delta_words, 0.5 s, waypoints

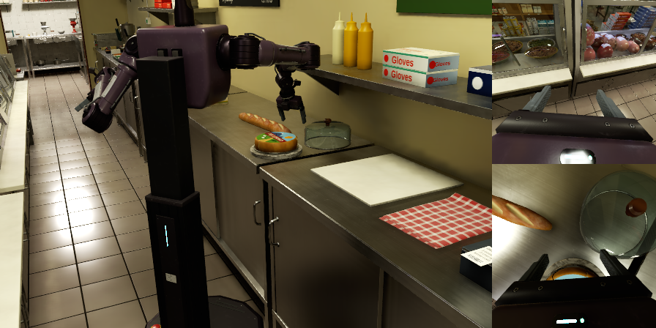R 195 566 2240, 21 93 31, 82 0 -57, 100. L -742 436 2133, -82 57 -5, -6 0 100, 89. Base. Camera 688, -2 33 94, 100 5 0

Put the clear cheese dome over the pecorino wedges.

R right 83 up 15 near 32 tipaway 25 cw 6 tipright 20 L right 0 B500500500
